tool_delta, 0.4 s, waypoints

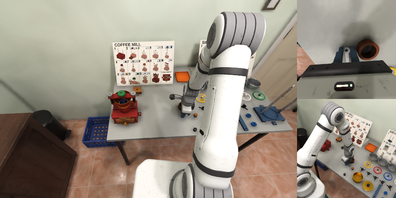R 214 717 461, 0 100 0, 15 0 99, 21. Base. Camera 731, 0 78 63, 100 0 0

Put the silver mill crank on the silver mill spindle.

R518498476500500500489 B500500500
